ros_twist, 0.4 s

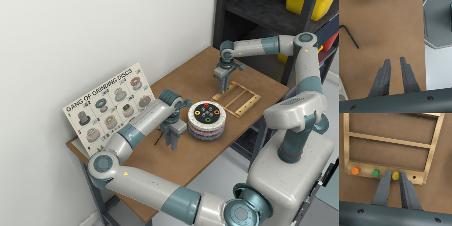R 572 -475 33, 0 0 -100, 8 100 0, 20. L 493 39 147, 0 0 -100, -100 7 0, 22. Base. Camera -75 694 1275, 45 -51 -73, -77 -64 -2

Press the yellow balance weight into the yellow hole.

right_twist: {linear: {x: 0.001, y: 0.001, z: 0.014}, angular: {x: 0.00, y: 0.00, z: 0.00}}
right_gripper: {position: 0.000}
left_twist: {linear: {x: 0.000, y: 0.000, z: 0.000}, angular: {x: 0.00, y: 0.00, z: 0.00}}
left_gripper: {position: 0.022}
cmd_vel: {linear: {x: 0.000, y: 0.000}, angular: {z: 0.000}}
